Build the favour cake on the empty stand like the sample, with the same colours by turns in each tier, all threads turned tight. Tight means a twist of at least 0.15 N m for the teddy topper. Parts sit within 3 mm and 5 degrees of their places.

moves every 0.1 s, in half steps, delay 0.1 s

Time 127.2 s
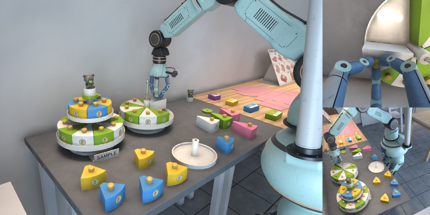C519 R501581521500600500405500468012t500486646i512507645m488507646e559472475

R499520497t500505498i494497497m505496497
R500516500t500502499i498499499m502499499
R500510500t500499500i501501500m499501500
R500504500t500497500i503502500m497502500
Rt500496500i503502500
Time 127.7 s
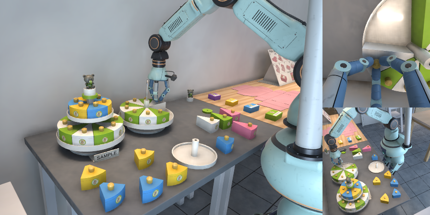C519 R501584521500600500405500469014t500485646i513508646m486508646e558474475

hold
Rt500497500m498501500
R500496500t500495501i504502501m496502501
R500480500m496502501
R503464499i503502501
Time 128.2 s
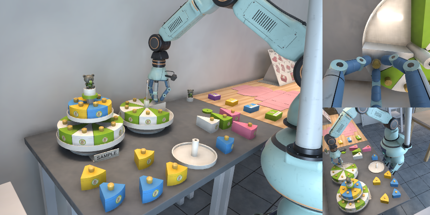C519 R501584521500600500405500469024t500480646i517510646m483510646e558474475

R520470498500506500500m498501500
R540486494500518500500t500499500i501501500m499501500
R566498490500538500500
R587506486500558500500
R591510485498570499500
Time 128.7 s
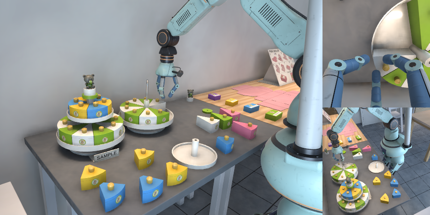C519 R512579519500600500401500490029t500477647i520511646m480511647e564466473

R585510485498572499500
R580510488501574498500
R576510487501576498500
R573512488500576500500
R573510488500574500500
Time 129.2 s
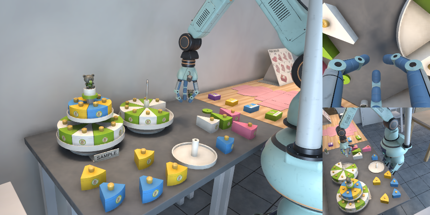C519 R535582515499600500418499557030t500477647i520511646m480511647e574457471

R573510488499574497500
R573510488499574497500
R578512487501574498500
R585512485500574500500
R595514485500572500500
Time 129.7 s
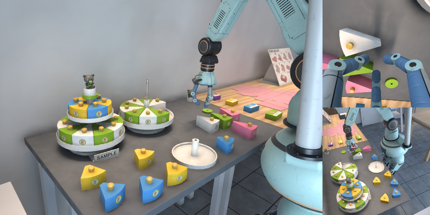C519 R556585512500600500475500597030t500477647i520511646m480511647e583452471

R600514484499564497500
R588512486499542497500
R566510490501516498500
R536506493
R511502497500500500500
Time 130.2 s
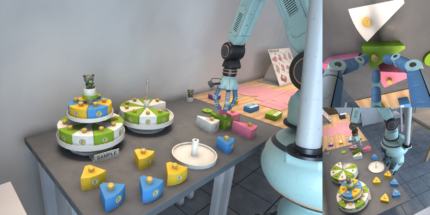C519 R578588509500600500515500599030t500477647i520511646m480511647e592449471

hold
hold
R500516500t500501500
R500530500t500504498i496497498m505497498
R499532502t500505500i496498500m504498500
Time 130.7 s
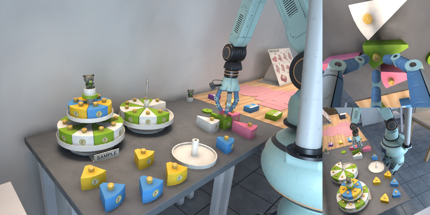C519 R579591508500600500515500599029t500477647i520511646m480511647e592449472

R500524500t500510500i491495500m509495500
R500514500t500501500i498499500m502499500
R498508499t500506498i493496497m508496497
Rt500501500i499500500m501500500
Rt500505499i495497498m505497498
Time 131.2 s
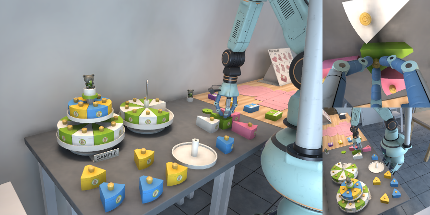C519 R579596509500600500515500599014t500485645i513508645m487507645e590453477

Rt500508497i490494495m510494495
Rt500510495i487492493m513492493
R500498500
R500482500
R500464500i488494494
R501446498
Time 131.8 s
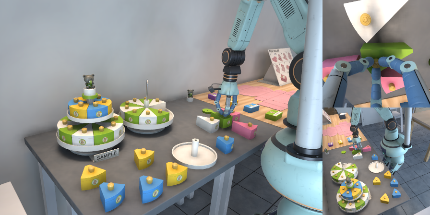C519 R579593509500600500515500599011t500486646i512507645m488507646e590452476

R496438501500498500500
R474444502500492500500
R448456504500480500500
R420472508498462499500
R398482509498444499500
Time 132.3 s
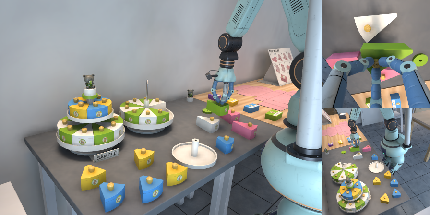C519 R571579509500600500503500600011t500486646i511507645m488507646e593445465

R394490510500432500500
R398496509499428502500
R403500509499430502500
R403502509499430502500
R397502507499430502500
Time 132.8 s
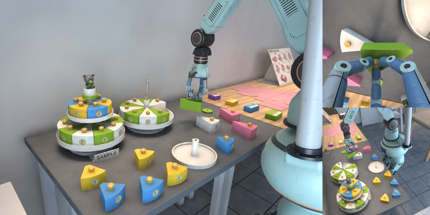C519 R543577511501600500443501582011t500486646i511507646m488507646e582450467

R397502507499434502500i489493493m513494493
R405504503501446503500
R418508499501460503500
R437512492499480502500
R456514488
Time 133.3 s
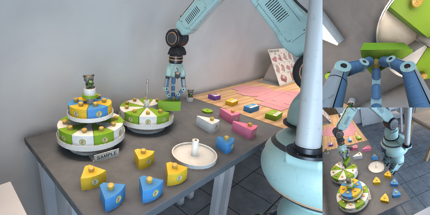C519 R517578512500600500410500544011t500486646i512507645m488507646e569459469

R478510491
hold
R500500500
hold
hold
R494500500501498503500
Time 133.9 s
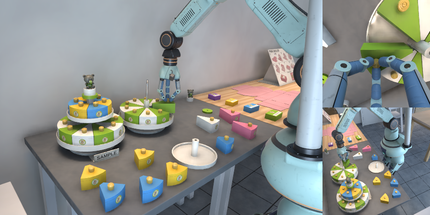C519 R513580510500600500410500544011t500486646i512507645m488507646e565462469

R485502501501496503500
R485504501
R491506501
R496512501
R500520500t500507497i491495495m510495495
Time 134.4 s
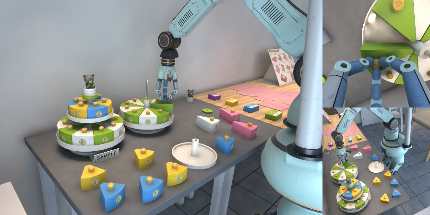C519 R510581510499600500409499542011t500486646i512507645m488507646e564463470

R500518500t500502499i497498499m503498499
R500510500t500499500i501500500m499501500
Rt500497500i503502500m497502500
Rt500497500i503502500m497502500
hold
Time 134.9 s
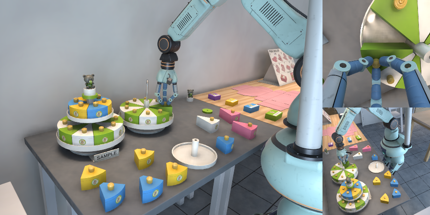C519 R510584510499600500409499542015t500484646i513508646m486508646e563465470

Rt500498500i502501500m498501500
R500496500t500495500i504502500m496502500
R500480500
R502466501499500497500i504502501
R514470496499504497500m498501501
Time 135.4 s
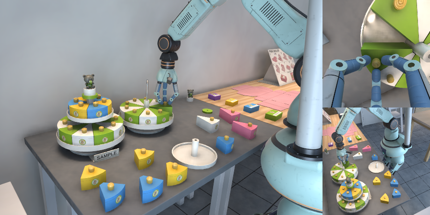C519 R510583510499600500409499542025t500479646i517510646m482510646e563464470

R530486493501514498500
R552500487500534500500
R571510483500552500500t500499501
R578512481501562498500
R573514482501566498500
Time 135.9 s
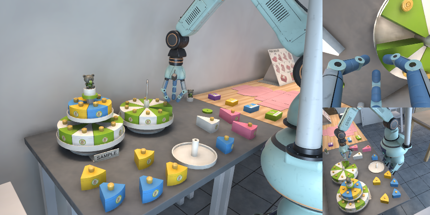C519 R521580508499600500422500563029t500478646i520511647m480511647e570457468

R571516481500570500500
R569514482500570500500
R569514482499570497500
R571516481499570497500
R578518479500568500500
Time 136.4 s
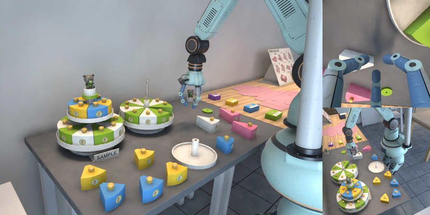C519 R541584503500600500477500597030t500477647i520511647m480511647e578452466

R583518478500564500500
R573516482501542498500
R557514485501518498500
R532506493500506500500
hold
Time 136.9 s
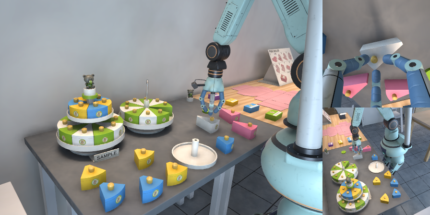C519 R561588498500600500522500597030t500477647i520511647m480511647e584449466

R500500500
hold
R500504500
R500516500
R499530502t500505500i496498500m504498500
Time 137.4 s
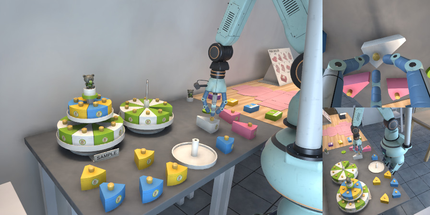C519 R562589498500600500523500597030t500477647i520511647m480511647e585448466

R497532501t500504498i496498498m505497498
R500526500t500504500i497498500m503498500
R501516498t500504498i496497498m505497498
Rt500501501i500500501m500500501
Rt500503499i496498499m504498498
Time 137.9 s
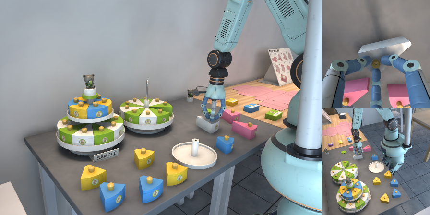C519 R562596498500600500523500597020t500482646i516509646m484509646e581453471

Rt500503501i498499501m503498501
Rt500504501i497498501
Rt500501501i497499501m498501501
Rt500501499i499500499m501499499
Rt500505497i494497496m507496496
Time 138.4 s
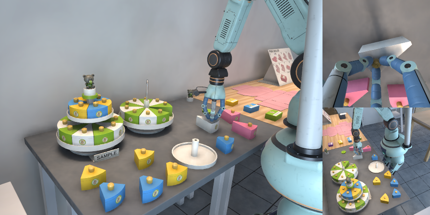C519 R562595498500600500523500597015t500484647i513508647m486508647e581453471

Rt500508496i491494495m511494495
hold
Rm508495496
hold
hold
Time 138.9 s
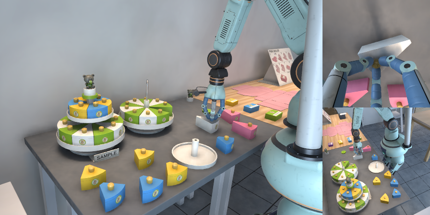C519 R562596498500600500523500597012t500485646i512507646m488507646e581453471

R500482500
R492466498
R471456484500494500500
R446452472500486500500
R420454462500476500500
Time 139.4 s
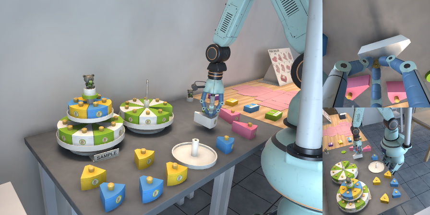C519 R557588496500600500520500598012t500485646i513507646m488507646e583449466

R402458460500466500500
R395462479498462499500
R392464503498462499500t500509496i490494494m509494495
R395476525499466502500t500510495i488493493m511493494
R402490536499470502500t500509496i490494494m509493495
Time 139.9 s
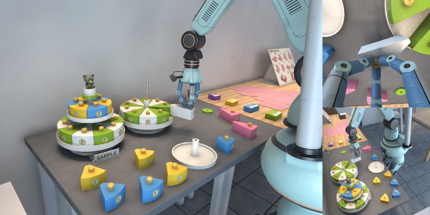C519 R530577491501600500488500599012t500486646i512507646m488507646e578448458

R425510530499482502500t500507497i491495495m508494496
R448526519i492495495m507495496
R474520508t500508496i491494494m509494495
R493506502500500500500t500507497i492495496m507495496
hold
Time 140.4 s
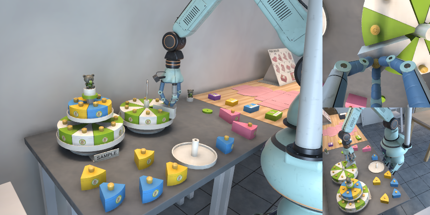C519 R515580496500600500477500597012t500486646i512506646m488507646e567456463

hold
R491502503500504500500i491495495
R480504504500508500500
R480506504500508500500
R486506504
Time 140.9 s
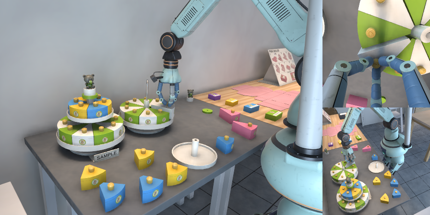C519 R512581497500600500481500598012t500485646i512506646m488507646e566458463

R496514501
R500520500t500505497i494497496m505496497
R500516500t500502499i498499499m502499499
R500510500t500499500i501500500m499501500
R500504500t500497500i503501500m497502500
